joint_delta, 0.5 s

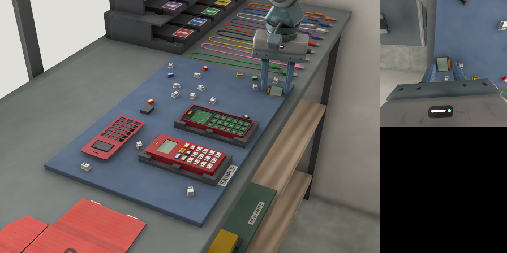R joints 19 28 4 120 -4 32 71, 476 -113 31, 0 0 -100, 99 13 0, 40. Torso joints 483. Camera 302 816 556, 31 -76 -57, -92 -38 0

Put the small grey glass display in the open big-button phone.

R503504502504502489497490
